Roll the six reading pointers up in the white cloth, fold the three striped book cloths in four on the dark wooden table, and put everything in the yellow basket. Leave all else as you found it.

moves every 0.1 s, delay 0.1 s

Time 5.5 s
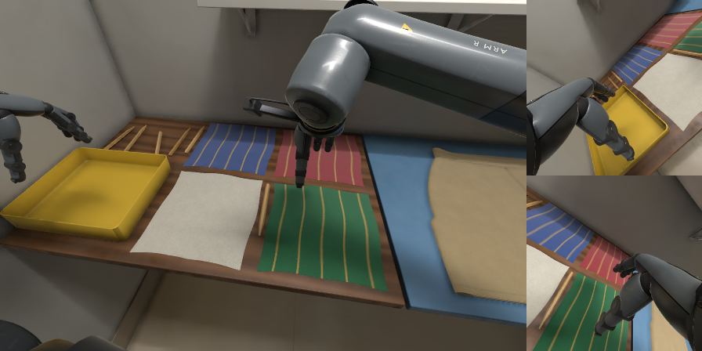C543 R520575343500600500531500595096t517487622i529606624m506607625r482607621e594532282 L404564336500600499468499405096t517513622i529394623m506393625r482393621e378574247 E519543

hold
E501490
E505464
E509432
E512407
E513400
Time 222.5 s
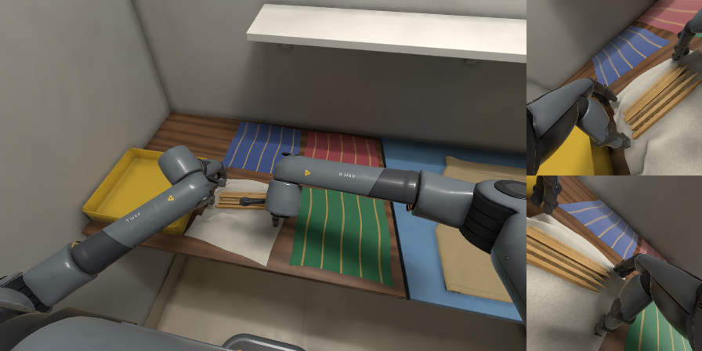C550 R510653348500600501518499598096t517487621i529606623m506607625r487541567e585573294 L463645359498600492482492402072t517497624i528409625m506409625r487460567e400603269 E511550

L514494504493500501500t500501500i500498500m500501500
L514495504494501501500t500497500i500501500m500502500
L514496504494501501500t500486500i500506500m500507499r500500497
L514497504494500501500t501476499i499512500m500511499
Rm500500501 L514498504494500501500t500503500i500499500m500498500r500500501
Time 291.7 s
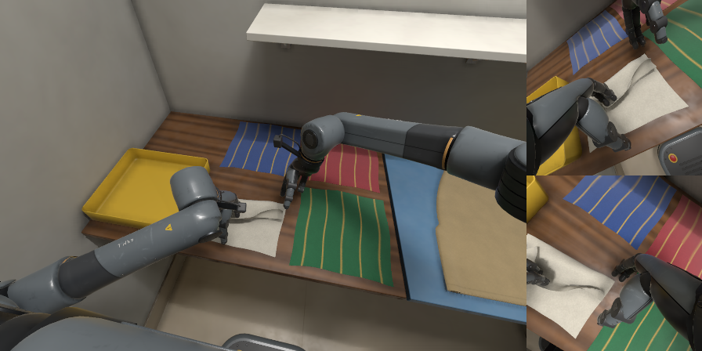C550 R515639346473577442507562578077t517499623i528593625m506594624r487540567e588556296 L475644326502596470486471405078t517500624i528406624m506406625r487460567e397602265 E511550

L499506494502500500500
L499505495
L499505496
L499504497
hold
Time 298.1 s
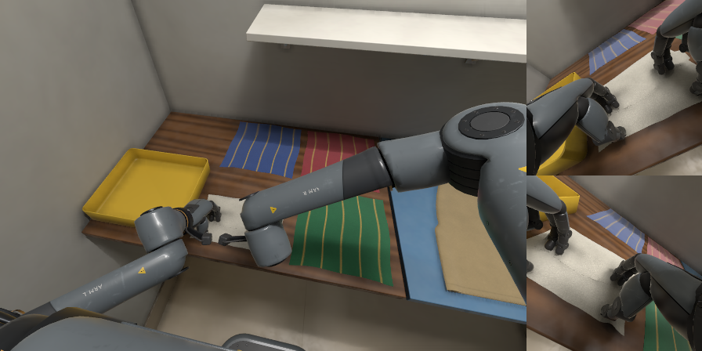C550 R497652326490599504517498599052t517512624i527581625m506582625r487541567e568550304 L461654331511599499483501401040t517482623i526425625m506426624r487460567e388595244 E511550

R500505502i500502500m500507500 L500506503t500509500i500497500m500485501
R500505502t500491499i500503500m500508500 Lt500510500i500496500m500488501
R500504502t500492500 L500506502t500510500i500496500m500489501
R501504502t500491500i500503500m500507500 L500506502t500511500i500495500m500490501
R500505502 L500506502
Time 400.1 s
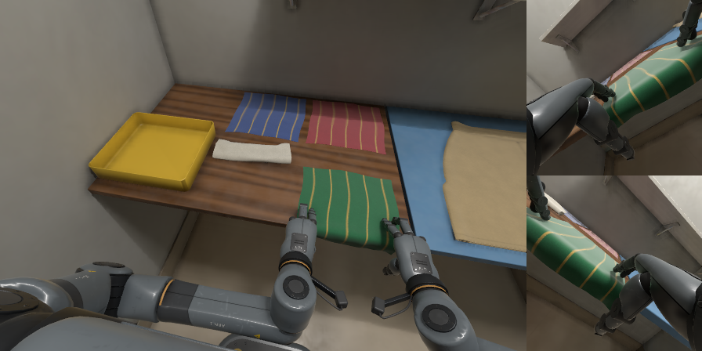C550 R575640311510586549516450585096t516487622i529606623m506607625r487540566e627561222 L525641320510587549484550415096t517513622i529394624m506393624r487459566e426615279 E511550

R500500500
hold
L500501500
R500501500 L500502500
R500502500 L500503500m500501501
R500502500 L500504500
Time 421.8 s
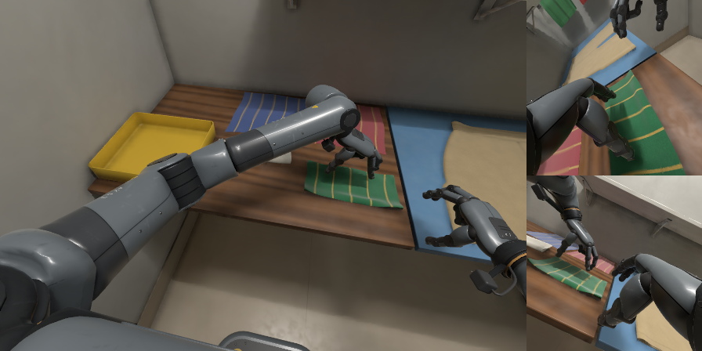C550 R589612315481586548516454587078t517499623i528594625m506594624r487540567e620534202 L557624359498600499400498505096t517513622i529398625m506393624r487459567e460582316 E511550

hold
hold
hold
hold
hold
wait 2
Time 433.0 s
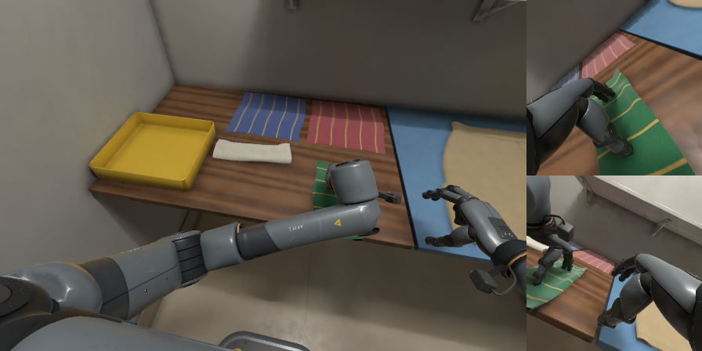C550 R590612316481585548516454587078t517499623i528594625m506594624r487540567e620534203 L550634346500600503481503402096t517508622i529394623m506393625r487459567e461609292 E511550

Lm500505501
hold
hold
hold
Lm500505501
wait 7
L498506499
L498506497
L498506496
L498505494
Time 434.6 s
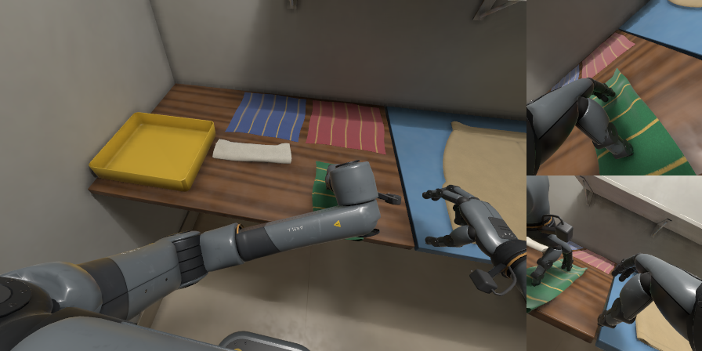C550 R590612316481586548516454587078t517499623i528594625m506594624r487540567e620534203 L549634345500600503481503402096t517508622i529394623m506392624r487459567e461609292 E511550

L498505494
L498505494
L498505495
Lm500506502
hold
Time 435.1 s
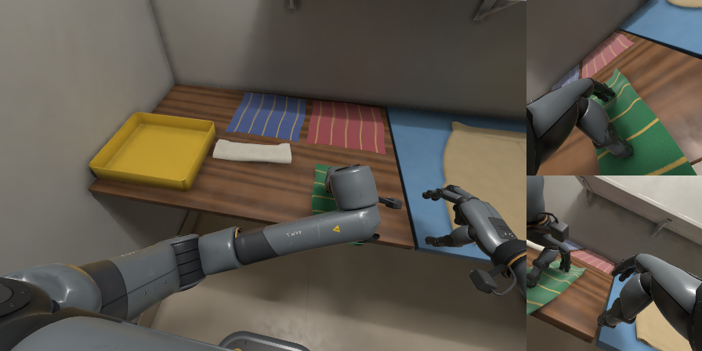C550 R590612316481586548516454587078t517499623i528594625m506594624r487540567e620534203 L549634343500600503481503402096t517508622i529394623m506392624r487459567e461610291 E511550

hold
R498501499501500501500t500499500i500501500m500501500 L499500499e500498503
R497501498 L499495499t500494502i500504501m500512501e499496507
R495502497501499500500 L499493500499500499500t500500502i500500501m500507501e497495509
R492502495502499500500 L499492500t500499502i500503501m500503499e495495508
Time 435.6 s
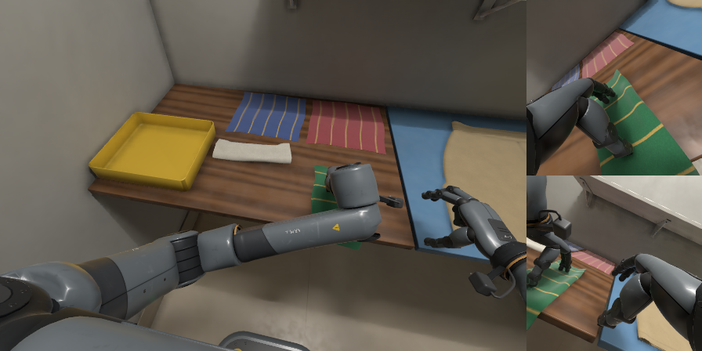C550 R589612315480585549516453587080t516498623i528595625m506595624r487540567e620534202 L548632342500600502481502402091t518506622i529396624m506401626r487459567e460609292 E511550

R489503494502500500500 L498490499501500498500t499505499i500499500m500494499e494496507
R488504494503500500500e504492513 L498489497502500496500t500502500i500501501m500496499e491497506
R486505494503499500500e505491516 L497489496504500495500t500503499m500495499e487498505
R485505494503499501500e506494517 L496490494506500494500t500501500m500499500e484500503
R485505495503500501500e506497518 L494491492507501494500e483503499
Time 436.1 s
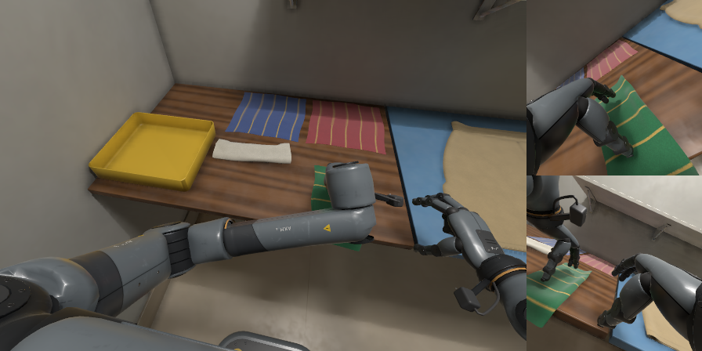C550 R582614312479582553516449585080t516498623i528595625m506595624r487540567e621531206 L548627341506600507482508402096t517510623i529396624m506396625r487459567e455607296 E511550

R485505496503500500500e506499520 L493492489507501494500t500499500i500501500m500501500e482505495
R485505497503499500500 L492493488507501493500
R485505498503499501500 L492494487507501493500t500499500i500502500m500502499
R484505499504499501500 L492495487507500494500t500499500m500501500
R483505499504499500500e507508522 L492497486507500494500t500498501i500502500m500502500
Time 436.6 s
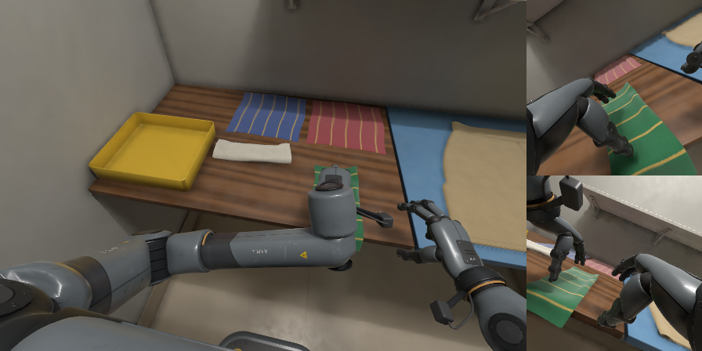C550 R574617310477578558516444582080t516498623i528595625m506595624r487540567e624531217 L544623335519596520482524405094t517509623i529398624m506398624r487459567e446610293 E511550

R484505499503499500500 L492499486507501493500
R484506498503499501500 L492500485507502494500t500498500i500501500m500502500
R484505500503499501500 L492500485507502494500t500498500
R485507501503499500500e503516518 L492501484507501494500t499498500i500501500m500502500e481501492
R485508503503499500500e503519517 L491502483508501495500
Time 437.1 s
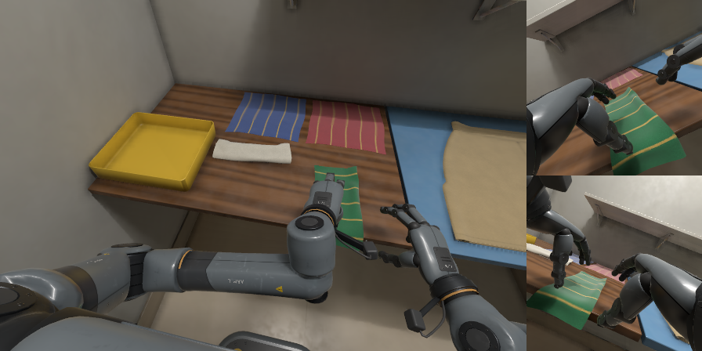C550 R565619310475574562515440578080t516498623i528595625m506595624r487540567e627536229 L540622327531590532483538409089t517506624i528400625m506400624r487459567e435612287 E511550

R486509503e502519515 L491502483508502495500m500501500
R486510504502500500500e501522516 L492503485508502495500t500495501i500503501m500502500r500500499
R486512504e500523517 L492504487507502494500t500498500i500502500
R487513505501499500500e500521517 L493505491507502494500t500495501i500503501m500503501
R489514506501499500500e498520516 L493507494507502495500t500500499i500501499m500502500e490497497
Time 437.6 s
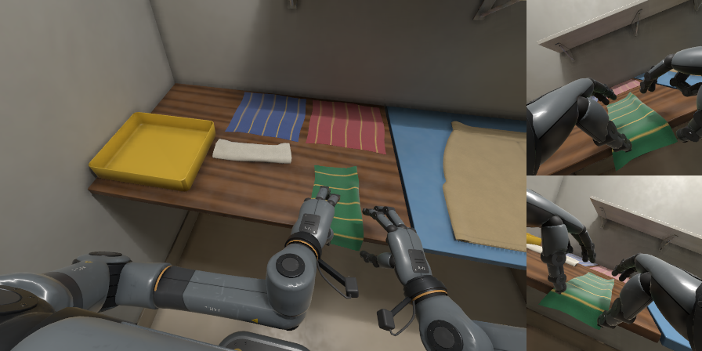C550 R557625312475572565515437576080t516498623i528595625m506595624r487540567e628547238 L536623319541580543484553417083t517503624i528403625m506403624r487459566e425612283 E511550

R492514507 L494513498507501496500t500498500i500501500m500502500e486496496
R495513507501500501500 L494519501506501496500t500492501i500504501m500505500r500500498e488496495
R498511509 L496520503504502497500t500499500i500501500m500501500r500500501
R499510511 L499519505t500502500
R500508511 L502515510t500504499m500498500
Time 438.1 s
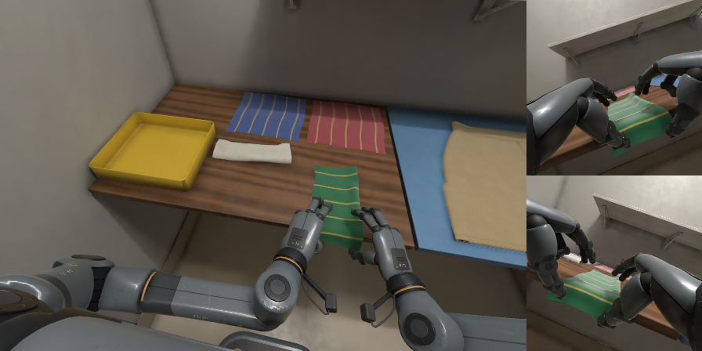C550 R554632316474570566515435575080t516498623i528595625m506595624r487540567e626556246 L534631319547573550485563423075t517498624i528406625m506407625r487460566e418611281 E511550

R501507509 L503510513
R501505507 L502506512
R501503505 L501504508
L500502504
L500501501
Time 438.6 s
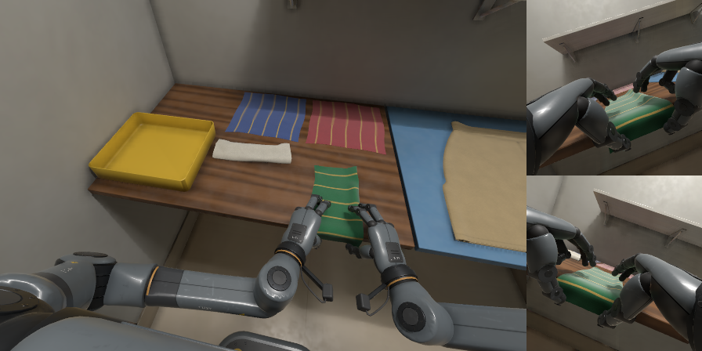C550 R554635320474571566515436575080t516498623i528595625m506595624r487540567e625558249 L535636325547573550485562423079t517501624i528405625m506405625r487459567e419610282 E511550

R500500500
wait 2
R499500497 L500500498
R499500495 L499500496
R499501493 L499501494
R499503493 L498502493
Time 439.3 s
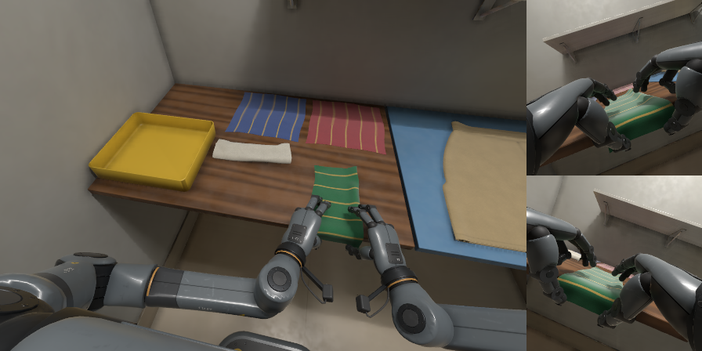C550 R554635319474571566515436575080t516498623i528595625m506595624r487540567e625559248 L535636324547573550485562423079t517501624i528405625m506405625r487459567e419611282 E511550

R499505494 L499504493e500500500
R499506495 L499505495
R499507497 L499506497
R499507498 L499505498
R500504499 L500503499
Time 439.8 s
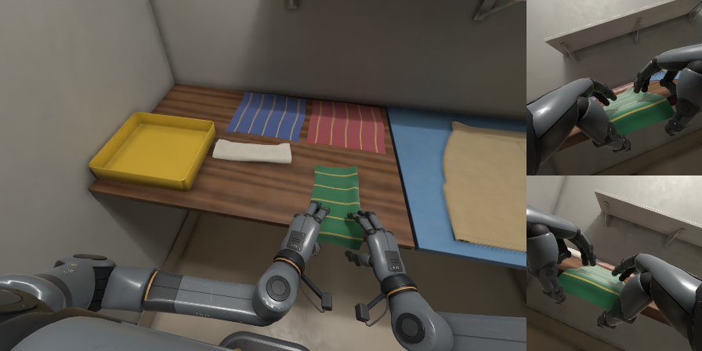C550 R554638316474571566515436575080t516498623i528595625m506595624r487540567e625561248 L534638321547573550485562423079t517501624i528405625m506405625r487459567e419611281 E511550

hold
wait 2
L500500500
R499501500 L500501500
L501502500
R500501500 L501502500
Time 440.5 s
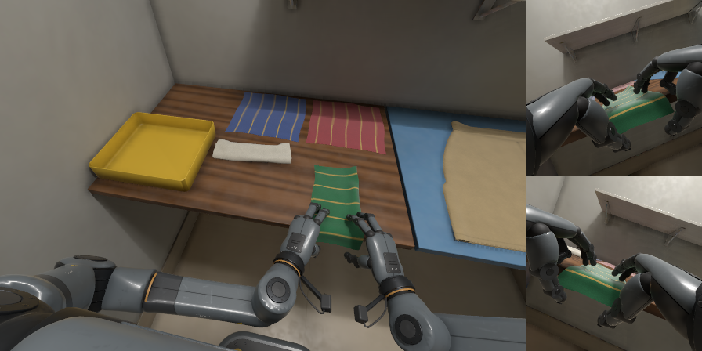C550 R554639316474571566515436575080t516498623i528595625m506595624r487540567e625562248 L534639321547573550485562423079t517501624i528405625m506405625r487459567e419611281 E511550

R500501500 L500502500
R499502500 L500502499
hold
hold
hold
R501497502 L500497503
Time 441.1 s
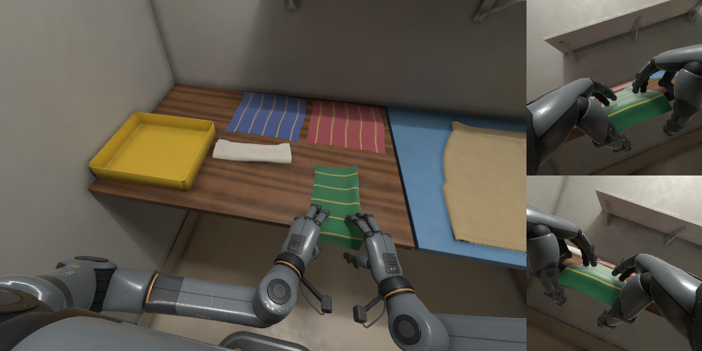C550 R553639316474571566515436575080t516498623i528595625m506595624r487540567e625562249 L534640320547573550485562423079t517501624i528405625m506405625r487459567e419611280 E511550

R501493504 L500494506
R501491505 L500492507
R501492505t500503500i500497500m500497500 L500492506501500500500t500498500i500502500m500502500
R501493503t501506501r500500499 L500494503t500495501r500500499
R500495500t500503500m500498500r500501500 L500495501t500498500i500502500
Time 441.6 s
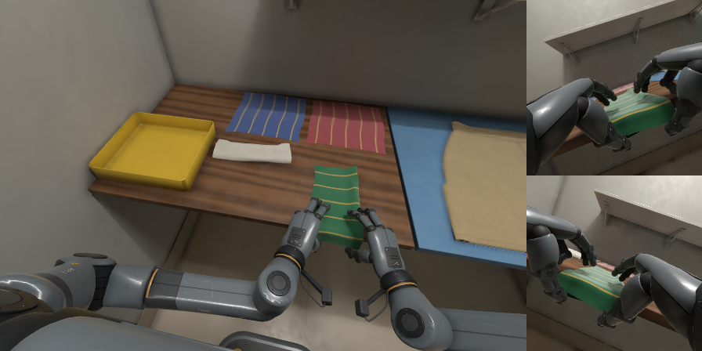C550 R554636318474571566515436575077t517499623i528593625m506594624r487540567e625560248 L534637323547572550485563424078t517500624i528406625m506406625r487459567e419611282 E511550

R500495499t500503500i500498500m500499500r500501500 L499495500
R500495499t500508500i500495500m500496500r500500499 L499496500t500495500i500503500m500503500r500500499
R500495499t500504500m500495500r500499500 L499496499t500500499m500502500r500500501
R499496499t500504500i499494500m500495500 L500496499t500496500i500505500m500505500r500500501
R499496499t500502500m500495500 L500496499t500497500i500505500m500505500
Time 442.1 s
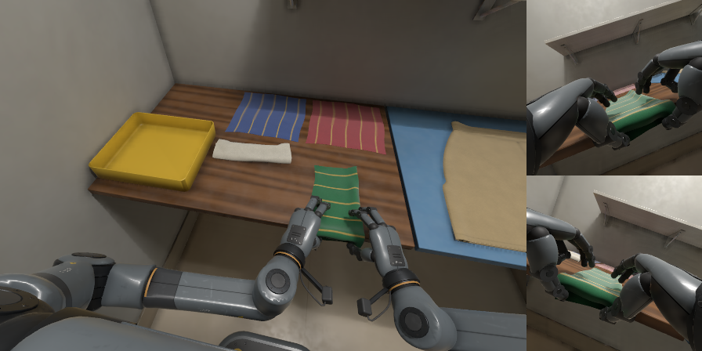C550 R554633318474571566515436575064t517507624i527588625m506589624r487540566e626558247 L534634323547572551485563424070t517496624i528410625m506409625r487459566e419610282 E511550

R500496499t500503500m500499500 L500496498t500495500i500505500m500505500
R500496498t500501500i500498500m500498500 L499496498t500496500i500505500m500505500
R499495498t500504500i499495500m500495500 L499496498t500496500i500505500m500505500
R499495498t500504500 L500496498t500496500i500505500m500505500
R500496498i500495500m500495500 L500496498t500496500i500505500m500505500
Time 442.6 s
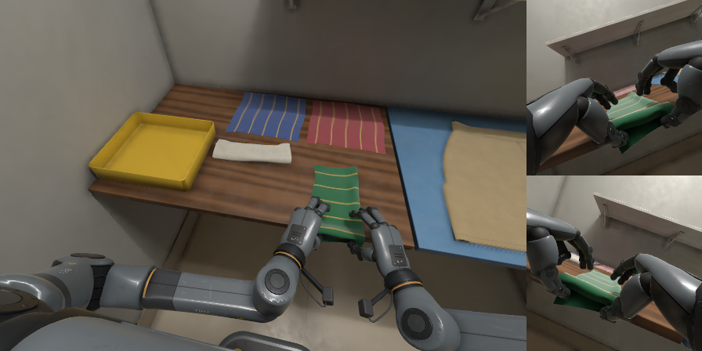C550 R554631317474571566515436575056t517510624i527582625m506583625r487540566e626557246 L534632322547572551485563424057t517491624i527418625m506417625r487459567e418610282 E511550

R500496498t500504500i500495500m500495500 L500496498t500496500i500505500m500505500
R499496498t500504500i500495500m500495500 L499496498t500496500i500505500m500505500
R499497498t500504500i500495500m500495500 L499497498t500496500i500505500m500505500
R500498498t500504500i500495500m500495500 L499498498t500494500i500505500m500505500
R500499498t500504500i500496500m500495500 L500499498t500496500i500505500m500505500
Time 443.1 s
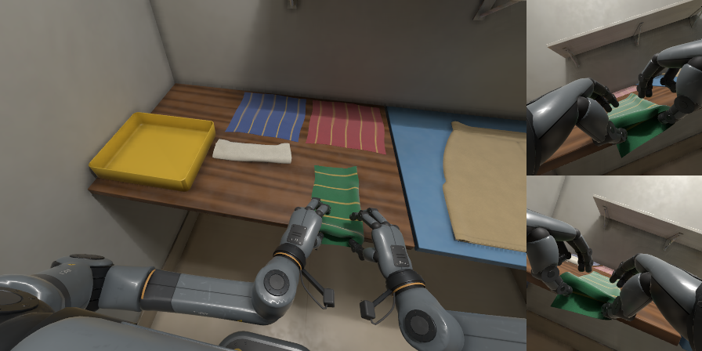C550 R553629316474571566515436575043t517516624i526575625m506576625r487540566e627555244 L534631321547572551485563424044t517485624i526425625m506424625r487459567e418610281 E511550

R500500498t500504500i500495500m500495500 L500499498t500496500i500505500m500506500
R500501498t500504500m500495500 L500500498t500496500i500504500m500505500
R499501498t500505500i500495500m500495500 L499500498t500493500i500505500m500506500
R499500498t500505500i500496500m500495500 L499500498t500495500
R499500498t500505500i500495500m500495500 L500500498t500495500i500505500m500505500
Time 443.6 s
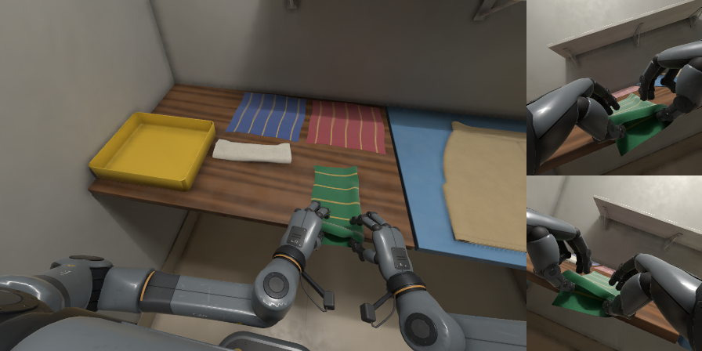C550 R553629315474571566515436575029t517522624i525568625m506568625r487540566e627556244 L534630320547572551485563424028t517477624i525432625m506433625r487459567e418611281 E511550

R500501498t500505500i500496500m500496500 L500500498t500495500i500504500e500499502
R500501497t500505500i500495500m500495500 L500501497t500495500i500505500m500505500e500499502
R500501497t500505500m500496500 L499501498t500495500i500504500
R499501498t500505500i500495500m500495500 L499501498t500495500i500505500m500506500
R499501498t500505500m500496500 L499501498t500495500
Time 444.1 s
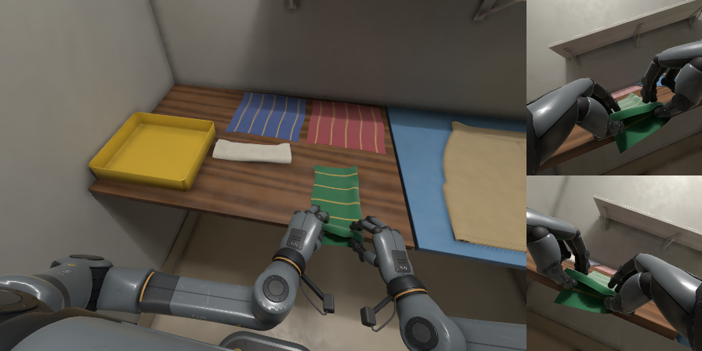C550 R553630314474571566515436575015t517529624i525561625m506561625r487540566e627556243 L533631319547572551485563424015t517471624i525439625m506439625r487459567e418610281 E511550

R499501498t500505500i500495500m500495500 L500501497t500495500i499505500m500505500
R500501498t500506500i500495500m500495500 L500501497t500495500i499505500m500506500
R500501498t500506500i500495500m500495500 L500502498t500495500i499506500m500506500
R500501499t500506500i499494500m500495500 Lt500495500i499506500m500506500
Rt500506500i499494500m500495500 Lt500494499i499506499m500506499
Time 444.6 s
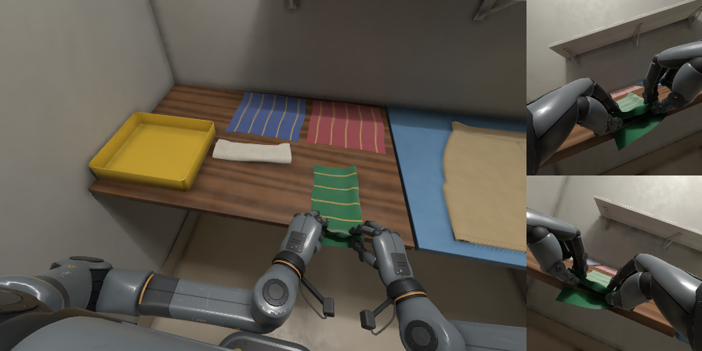C550 R553630313474571566515436575001t517537624i524555625m506554625r487540566e627556243 L533632318547572551485563424001t517464624i524446625m506447625r487459567e418611280 E511550

Rt500507500i499494499m500494500 Lt500494499i499506498
Rt500508499i499494498 Lt500493499
Rt501514496i499492497m500494497r500500499 Lt501492498m500503498r500500499
Rt502523492i499488495m500489494r500500497 Lt502485495i499509497m500507496r500500497
Rt503529489i499486494m500486492 Lt503478491i499514495m500511494
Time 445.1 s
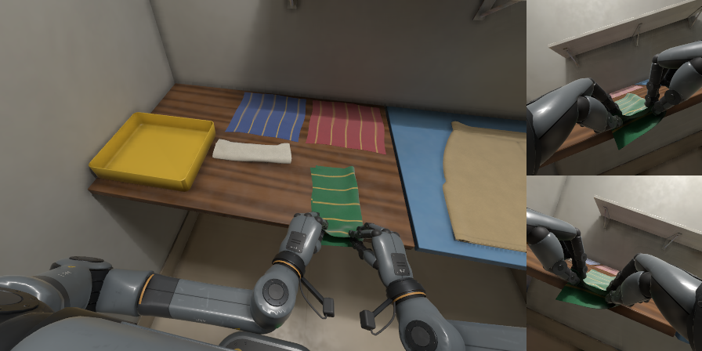C550 R553630313474571566515436575000t517536626i524551625m506551626r487540566e627556243 L533632318547572551485563424000t517462624i524447625m506451625r487459567e418611280 E511550

R500500500m500487493r500500497 Lr500500497
Rr500500497 Lr500500497
Rr500500497 Lt503478491r500500497
Rr500500497 Lr500500497
Rr500500497 Lr500500497
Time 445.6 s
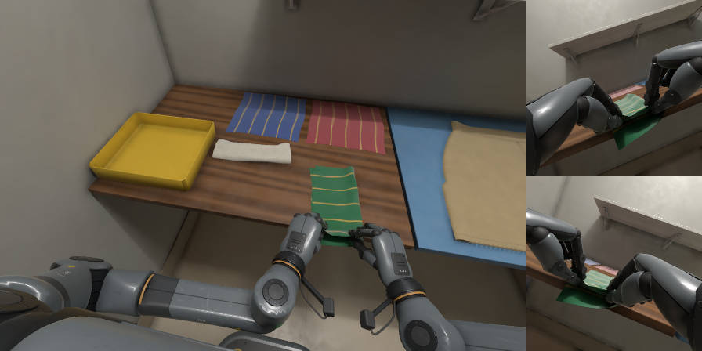C550 R553630313474570566515436575000t516537625i524553626m506550625r487540561e627556244 L533631318547572551485563424000t516462624i524448625m506453624r487459562e418611280 E511550

hold
Rr500501498 L499500500r500499497
hold
Rr500501499
Rr500501499 Lr500499499
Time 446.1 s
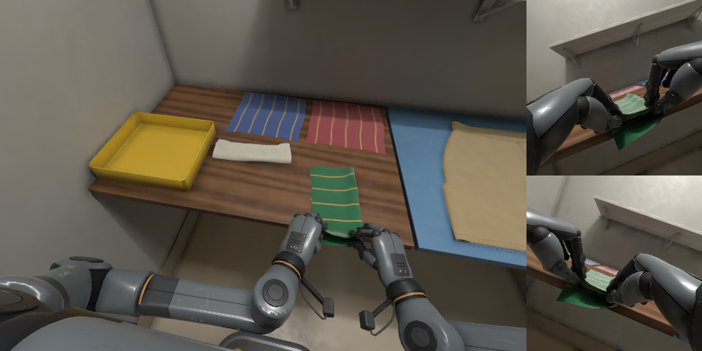C550 R553630313474570566515435575000t515537625i524552625m506550625r487541558e627557243 L533631318547572551485563424000t516462624i524448625m506453624r487458558e418611280 E511550

R501499501500500499500r500501499
Rr500501499 Lr500499499
R501500500r500501499
hold
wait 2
L500499503
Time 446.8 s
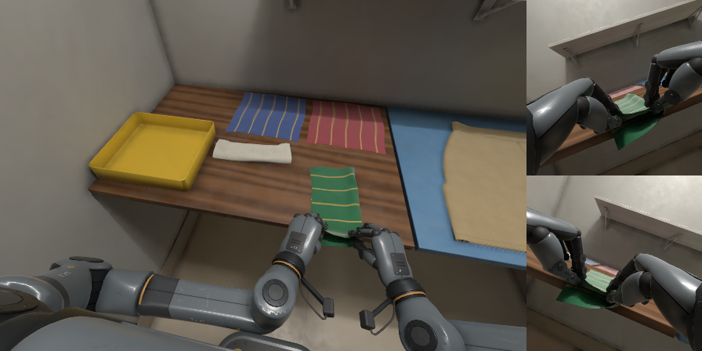C550 R553630313474571566514436575000t515537625i524551625m506549625r486543556e627556243 L533632318547572551485563424000t516462624i524448625m506453624r486457556e418611280 E511550

R501500500 L500499505
R501500501 L501499506
Rt504527490 L501499506
Rt503520493i499492497m500495497r500499502 Lt502485494i499508497m500503497r500501502
Rt502506497i500502499m500505499r500499505 Lt501497498i500498499m500493500r500501505
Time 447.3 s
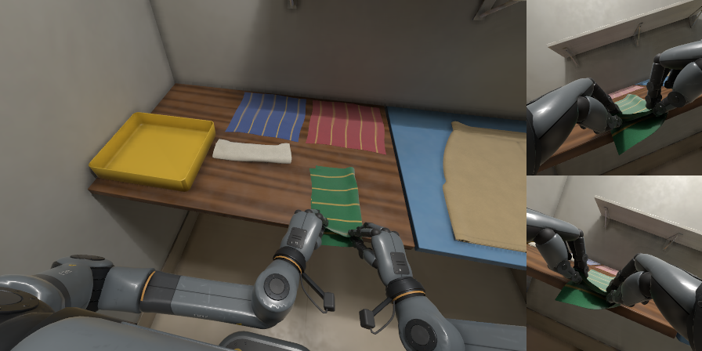C550 R553630313474571566514436575000t515537625i524551625m506549625r486543556e627556243 L534631320547572550485563424000t516462624i524448625m506453624r486457556e418611281 E511550

Rt502496498i501510500m500512500r500498509 Lt501505500i501491500m500486501r500503508
Rt501494498i501513500m500512500r500499508 Lt500507500i501488500m500486501r500502507
R500500500t501492499i501509499m500511500 Lt500508500i501491499m500490501r500501505
Rt500496500i500503499m500504500 L500500500t500504500i500497499m500496500r500500503
Rr500500501 Lt500501500m500499500
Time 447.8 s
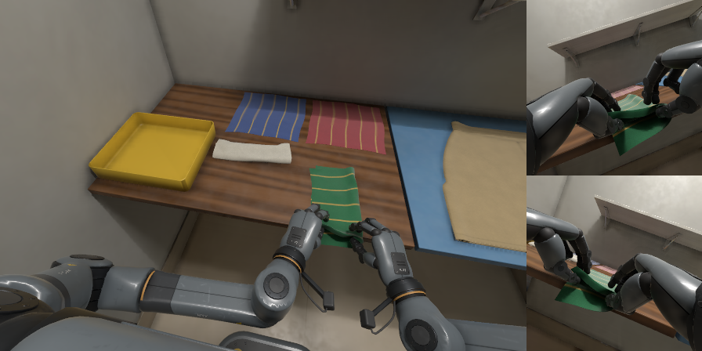C550 R553630313474571566514436575014t517532623i525563625m506562624r487541566e627556243 L534631320547572551485563424014t517468623i525437625m506438625r487460565e418610281 E511550

Rt500498500i500501500m500501500 Lt500502500i500499500m500498500
Rt500498500
R500500500t500496500i500503500m500503500 Lt500503500i500497500m500497500
Rt500496500i500503500m500503500 L500500499499500500500t500504500i500496500m500497500
R500500500499500500500i500503500m500503500 Lt500503500
Rt500496500i500504500m500504500 Lt500505500i500495500m500496500
R500500500499500500500 L500500499t500503500i500498500
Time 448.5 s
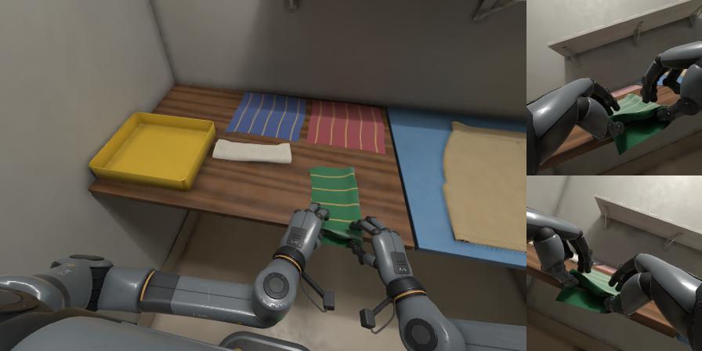C550 R553630313474571565514436576023t517527623i525567624m506567624r487541567e627556243 L534631320547573550485562423023t517473623i525433624m506434625r487460567e418610281 E511550

Rt500495500i500505500m500505500 L500501499499500500500t500505500i500495500m500495500
R500500500499500500500t500497500i500503500m500503500 Lt500502500i500498500m500498500
Rt500494500i501506500m500506500 L500501499499500500500t500506500i501494500m500494500
R500500500499500500500t500497500i500503500m500503500 Lt500502500i500498500m500498500
R500501500t500494500i501506500m500506500 L500501499499500500500t500506500i501494500m500494500
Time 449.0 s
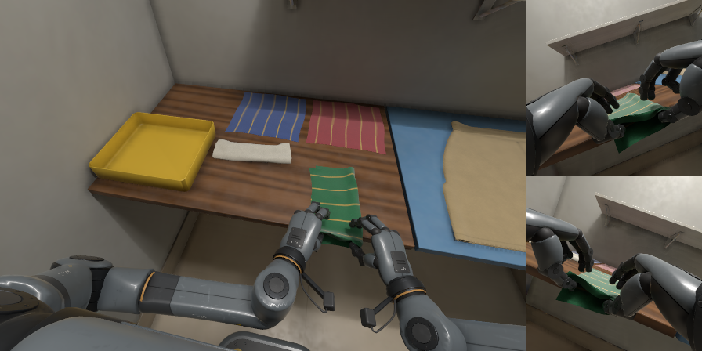C550 R553631313474572564514437577036t517521623i526573624m506573624r487541567e627556243 L534632320547573549485561422035t517479623i526427624m506427625r487460567e418611280 E511550

R500501500499500501500t500497500i500502500m500502500 Lt500502500i500498500m500498500
R499502500t500494500i501506500m500506500 L500501499t500507500i501494500m500494500
R499502500499500500500t500497500i500502500m500502500 L500502499499500500500t500502500i500499500m500498500
R500502500t500494500i501506500m500506500e500498504 L499503499t500507500i501494500m500493500
R500501500499500500500t500498500i500502500m500502500 L499503500t500502500i500498500m500498500
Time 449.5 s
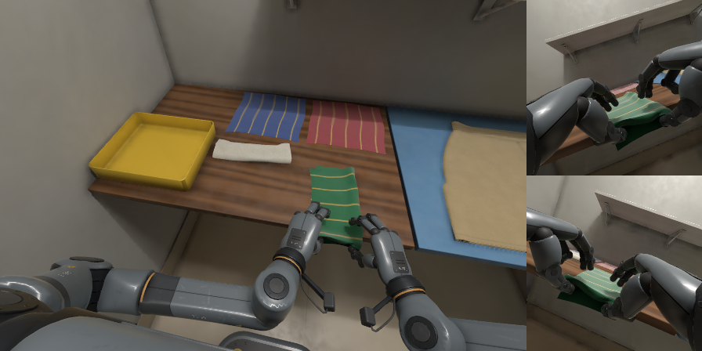C550 R553632313474573563515439578048t517515623i526579624m506579624r487541567e627556243 L534633319547574548485560421046t516485624i526422624m506422625r487460567e418611280 E511550

R500502500t500494500i501506500m500506500 L500503500499500500500t500507500i501493500m500493500
R500503500499500500500t500498500i500502500m500502500 L500503499t500502500i500498500m500499500
R500503500499500500500t500493500i501506500m500507500 L500503499t500507500i501494500m500494500
R500503500499500500500t500498500i500501500m500501500 L500503499t500502500i500499500m500499500
R500503500499500500500t500493500i501506500m500506500 L500503499499500500500t500507500i501493500m500493500
